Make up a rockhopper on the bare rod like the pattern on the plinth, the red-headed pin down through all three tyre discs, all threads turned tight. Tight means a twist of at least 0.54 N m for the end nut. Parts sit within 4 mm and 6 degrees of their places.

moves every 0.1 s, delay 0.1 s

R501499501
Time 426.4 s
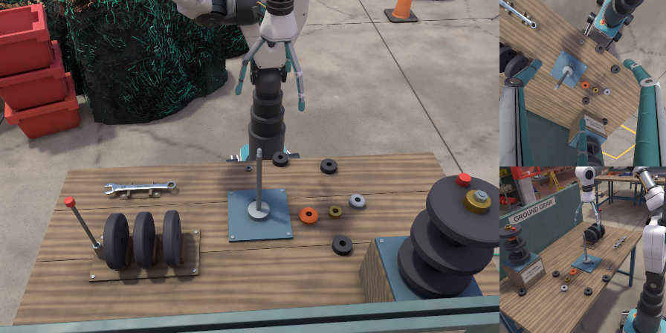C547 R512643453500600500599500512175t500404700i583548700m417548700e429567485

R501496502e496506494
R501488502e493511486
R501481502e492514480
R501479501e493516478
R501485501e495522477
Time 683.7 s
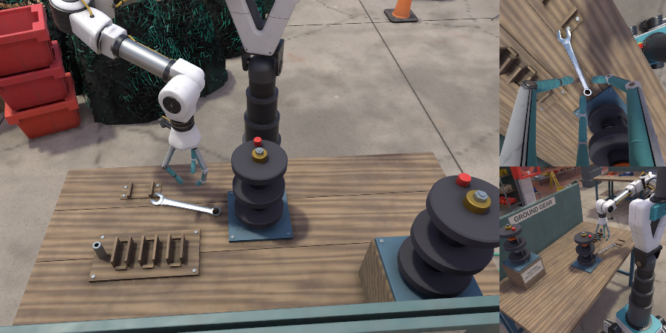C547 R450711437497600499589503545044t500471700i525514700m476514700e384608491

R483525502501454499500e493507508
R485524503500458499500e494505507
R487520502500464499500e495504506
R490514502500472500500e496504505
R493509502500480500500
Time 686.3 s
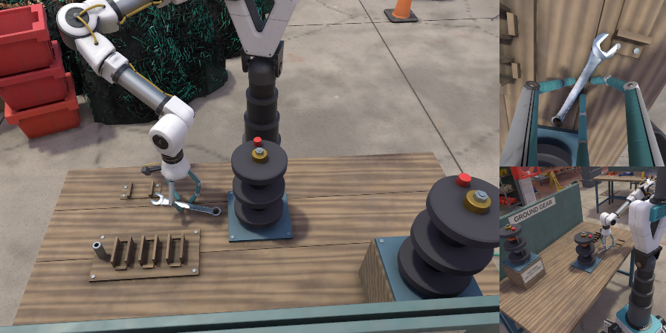C547 R441740438500600500525500597033t500477700i520512700m480511700e384620492

Rt500506500i496497500m505497500
Rt500500499i495498500m505497500
Ri495497500m505497500
Ri495497500m505496500
Ri496497500m505496500
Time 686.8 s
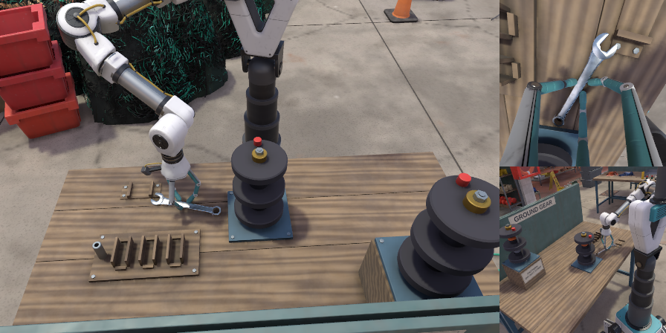C547 R441740438500600500525500597023t500479699i515509700m486509700e384620492

Rt500499501i495497500m505496500
Rm506496499
Ri495497500m506496499
Ri495497499m506496499
Rt500501499i495497499m505496499
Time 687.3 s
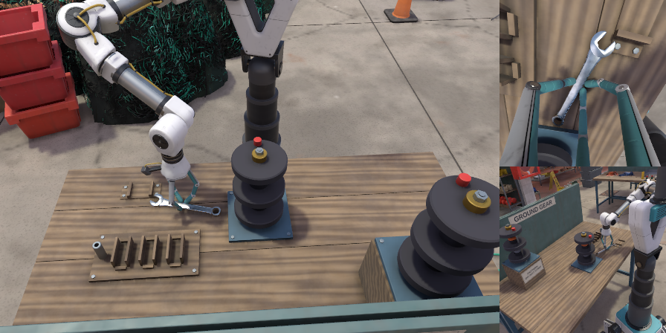C547 R441740438500600500525500597015t500477700i509505700m493505700e384620492

Rt500508498i494496497m506495497
Rt500511497i493495497m508494496
Ri492495496
Rt500507498m508494496
Rt500507498i491494496m509493495
Rt500508498i490494496m511493495
Rt500510497i489493495m512492494
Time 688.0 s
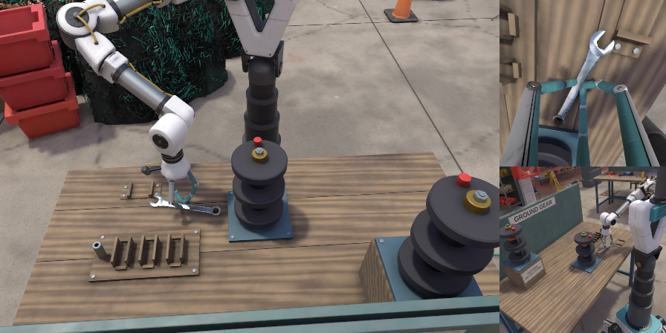C547 R441739438500600500525500597006t500481699i505503699m497503699e384620492

Rt500511497i487493494m513492494
Rt500512497i486492494m514491494
Rt500513496i484491493m515490493
Rt500514496i483490492m517489492
Rt500515495i482490491m518489491
Rt500516495i481489491m519488490
Rt500517494i479488490m520487489
Rt500518494i478487489m522486489
Rt500520493i477486488m523486487
Rt500521493i476486487m524485487
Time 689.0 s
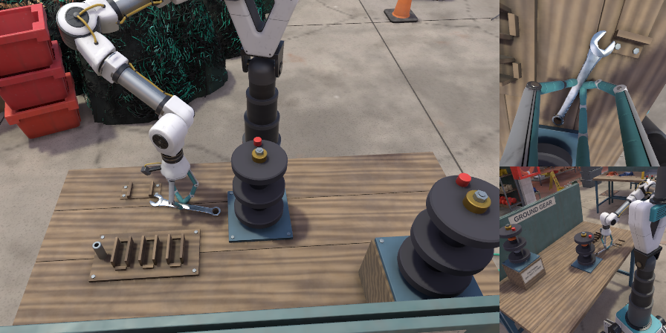C547 R441739438500600500525500597006t500481699i504503698m497503699e384620492

Rt500522492i475485486m525484486
Rt500523492i474484486m527483485
Rt500524491i472483485m528483484
Rt500525491i471483484m529482483
Rt500526490i470482483m530481482
Ri469481482m531481481
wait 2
R501497501
R501493501
R503485499500502500500
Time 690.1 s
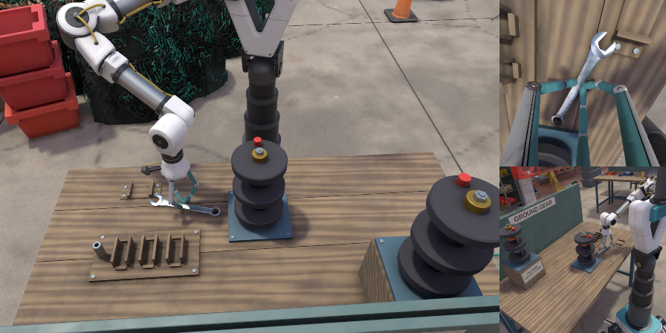C547 R441739438500600500525500597005t500481698i504503698m497503698e384619492

R507476496500505500500e500485498
R513465491500511500500
R519455486500517500500
R526447480500524500500
R531442476500529501500
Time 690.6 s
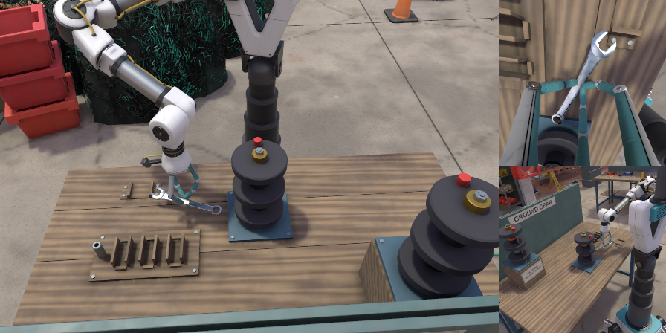C547 R444729435500600500536500593005t500481698i504503698m497503698e385614491

R535439474500533501500e519473480
R535437473500535501500e523471479
R535435473500536500500e525469479
R534433474500536500500e526468481
R534435475500537500500e527470482
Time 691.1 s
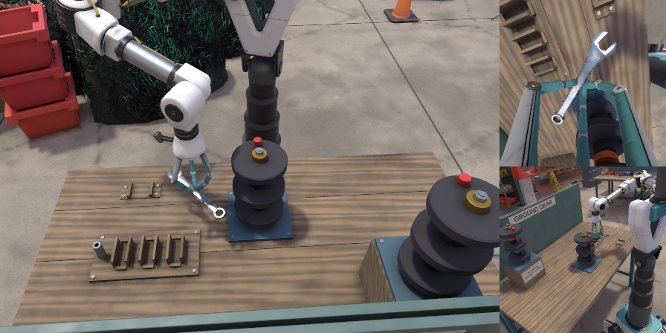C547 R458703424499600500575501566005t500481698i504503698m497503698e393602482

R533433475500537501500e529467484
R534438474500537501500e533469483
R536445473500536501500e537474482
R539458470500536500500e542480480
R542470468499534500500
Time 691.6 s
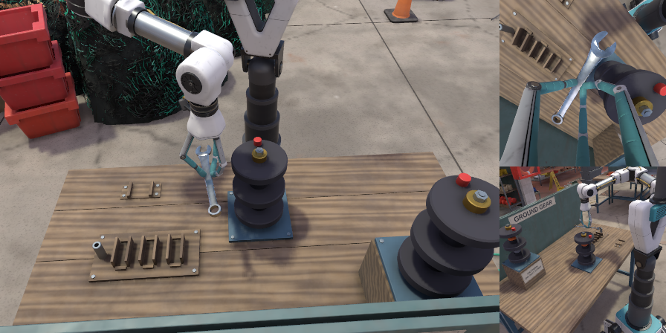C547 R472676412499600501599501517005t500481698i504503698m497503698e407588474

R541484469499530500500
R537494472499525501500
R528501479499518501500
R519502486499512500500
R510501493499506500500
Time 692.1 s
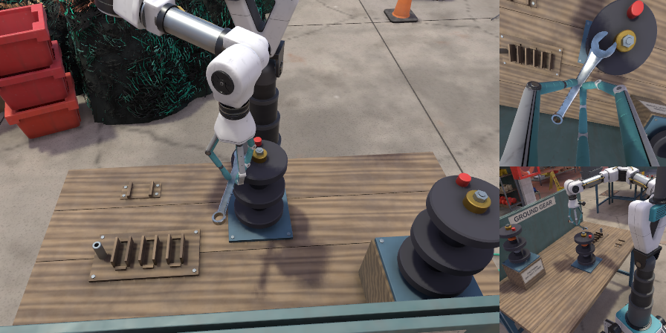C547 R488669400498600501596502474005t500481698i504503698m497503698e427586465

hold
hold
hold
R502499502
R503499504
R505500505
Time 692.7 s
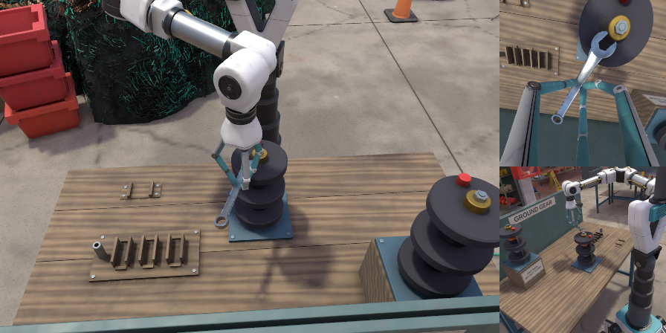C547 R490670398499600501595502469005t500481698i504503698m497503698e429587464

R506501507
R506501507e502497500
R505500507
R504498505
R504498504
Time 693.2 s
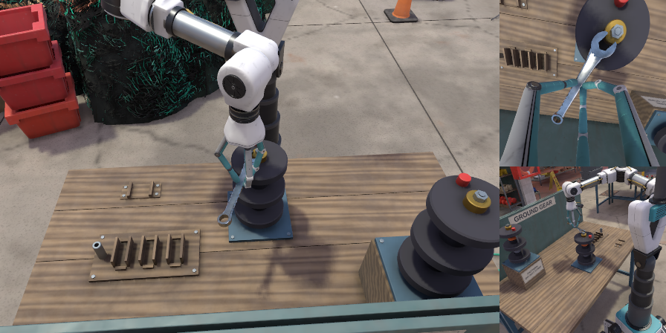C547 R492671400498600501595502469005t500481698i504503698m497503698e429585465

hold
hold
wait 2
R502499502
R502499503
R502498504500501500500
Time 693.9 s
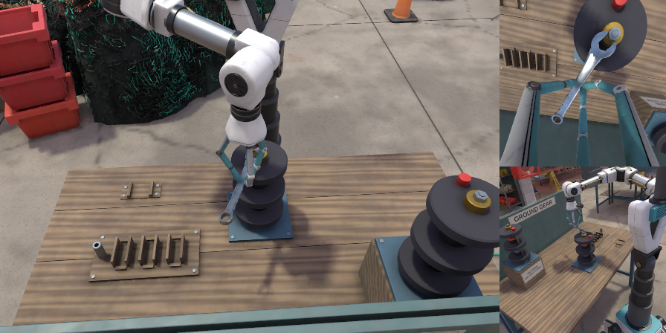C547 R493671401499600501595502469005t500481698i504503698m497503698e429585465

R502498504
R503498504
R502498501
R502498501i470482482
hold
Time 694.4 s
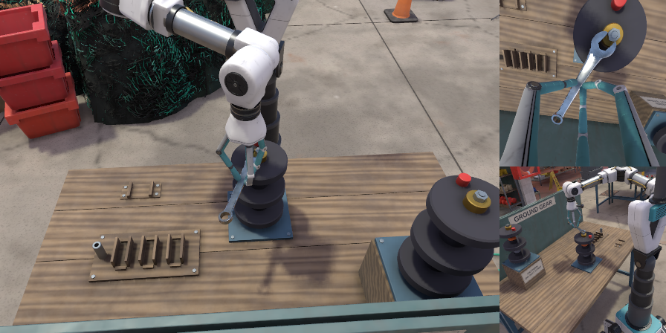C547 R493671401499600501595502468005t500481698i504503698m497503698e429585465

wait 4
R502499501
hold
hold
R503498502
R503498503
R504498504
hold
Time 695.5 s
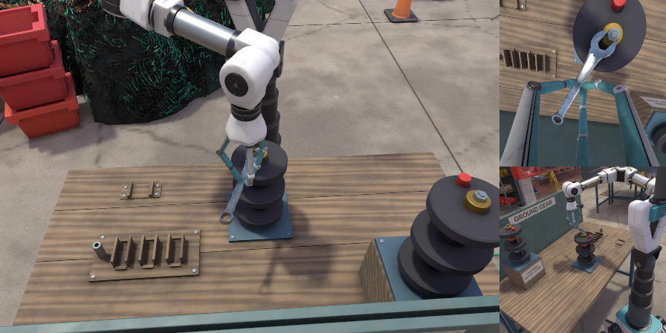C547 R493671401499600501595502468005t500481698i504503698m497503698e429585465

R502498501t500527490
hold
hold
hold
hold
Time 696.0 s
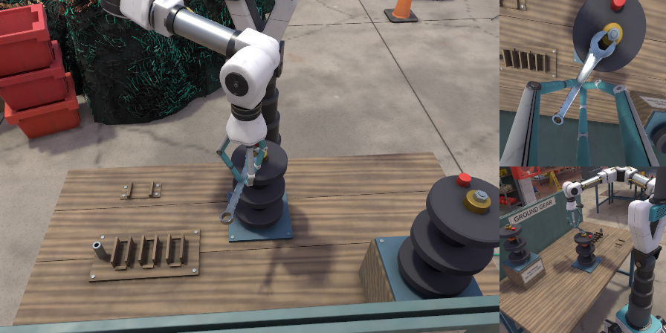C547 R493671401499600501595502468005t500481698i504503698m497503698e429585465

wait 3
R501498500
hold
R501498499
R502499500
hold
R503499502
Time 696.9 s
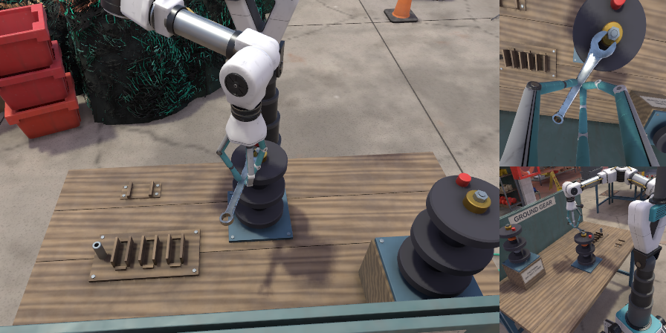C547 R493671401499600501595501468005t500481698i504503698m497503698e429586465

hold
R503498503
R503498503
R503498504
hold
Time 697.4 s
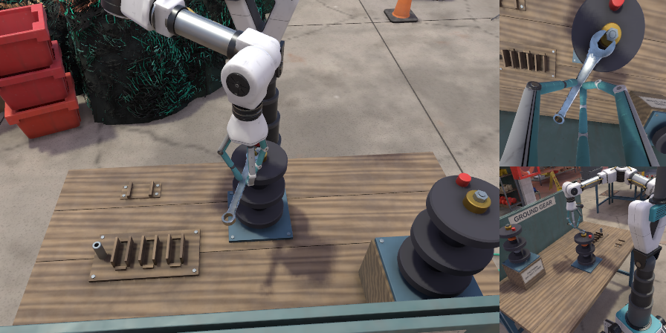C547 R494671401499600501595502468005t500481698i504503698m497503698e429586465

R502498502
R503498502
hold
R503499503
R503499503
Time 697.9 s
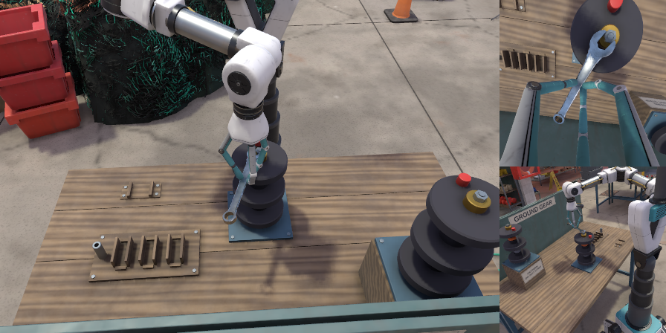C547 R494671402499600501595502468005t500481698i504503698m497503698e429585465

R503499504
R503498504
R503498504
R504498505
R504499505
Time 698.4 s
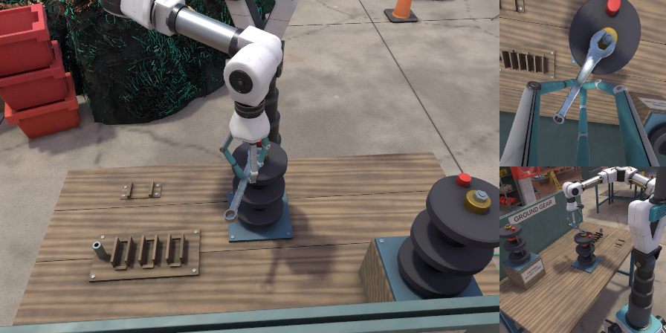C547 R495671403499600501595502468005t500481698i504503698m497503698e429585465

R504499505
R503498504
hold
R502498502
hold
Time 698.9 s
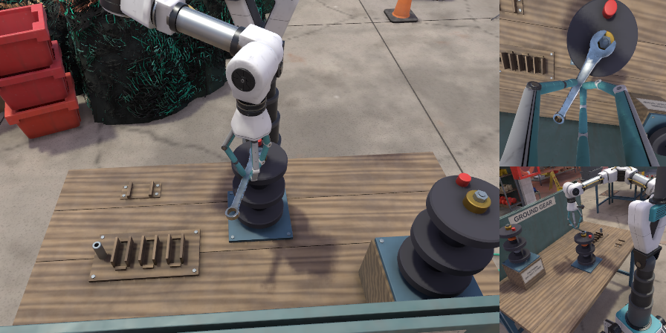C547 R496671405499600501595501468005t500481698i504503698m497503698e429585465

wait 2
R500499501500502501500
R499499501500503501500
R498498502500504500500
R498498502500505500500
R498498502500505500500
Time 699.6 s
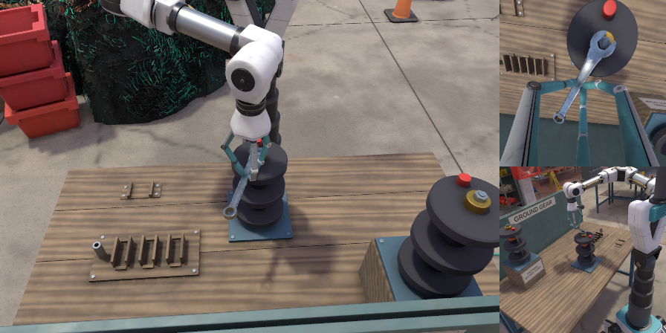C547 R495671405498600501593502464005t500481698i504503698m497503698e428585465

R498499502500505500500
hold
hold
R501498501
hold
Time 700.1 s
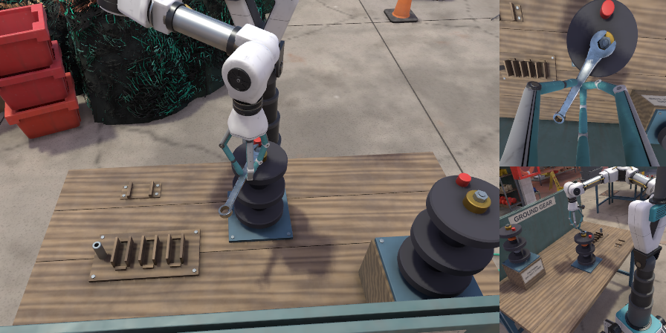C547 R494671405499600501592502460005t500481698i504503698m497503698e427585466

hold
R500498501500502501500
R499498502500504501500
R498499502500506500500
R497499502500506500500
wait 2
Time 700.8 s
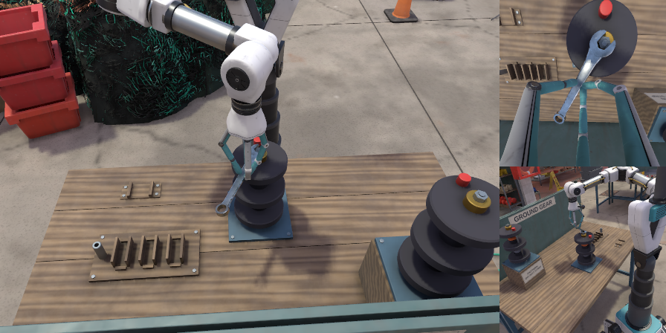C547 R492671406499600501589502455005t500481698i504503698m497503698e426584466

R501498501
hold
hold
R501498502500502500500
R499498502500504500500
R498498502500505500500
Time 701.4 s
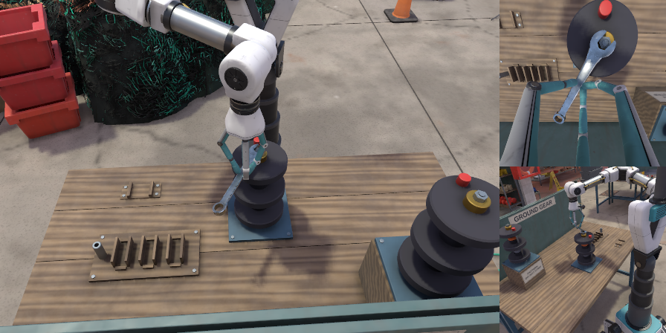C547 R492671406498600501588502453005t500481698i504503698m497503698e426584466

R498499502500505500500
R499499502e500496501
Re500497501
hold
hold
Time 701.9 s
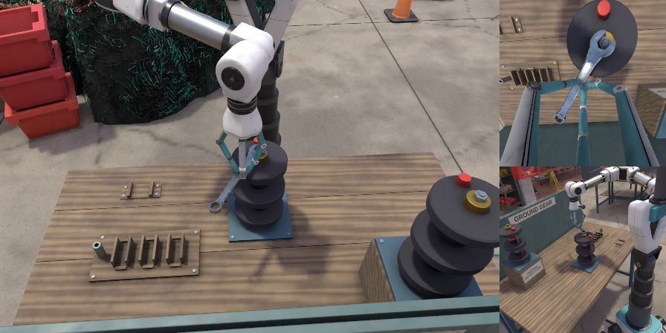C547 R491671406499600502586502449005t500481698i504503698m497503698e425583467

hold
R501498499500499500500
R502498498500498500500
R502499496500496500500
R502499494500494501500
R502499493500492501500
R502498492500492500500
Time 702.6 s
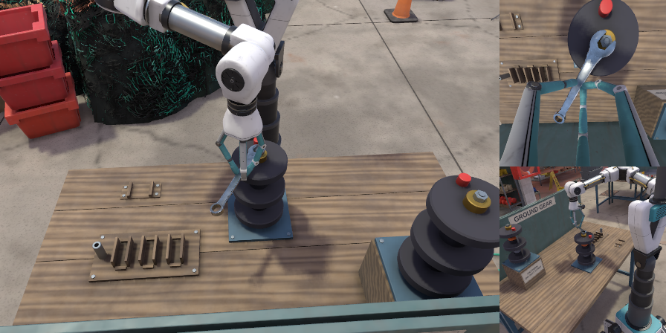C547 R491671405498600502589502454005t500481698i504503698m497503698e427584466

R503498492500492500500
R503498491499493500500
R504499493499494501500
R504500494498495502500
R503500496498497502500
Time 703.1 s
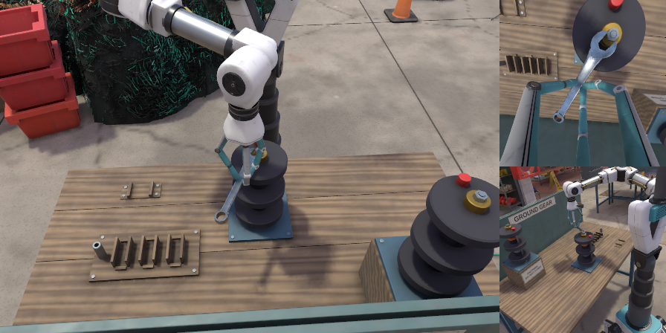C547 R492671401498600501593502463005t500481698i503503698m497503699e428585465

R503500498498499502500
hold
hold
hold
hold
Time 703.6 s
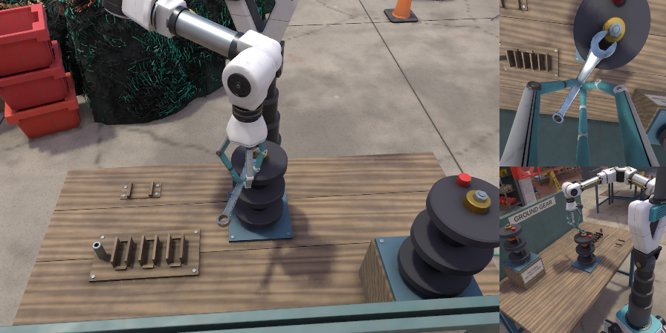C547 R492671400496600499594503465005t500481698i503503698m497503699e430586464

R502499502499499500500
R502500503
R503500504499498501500
hold
R503499503
R503499503500499500500
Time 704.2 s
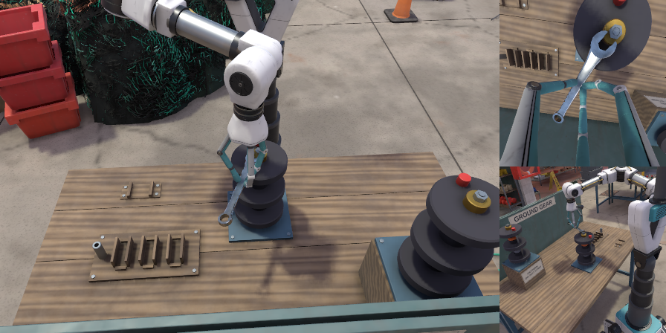C547 R493672400496600498594504467005t500481698i503503698m497503699e430585465

R503498503
R503498503
hold
R503499503
R503498503
R501498501
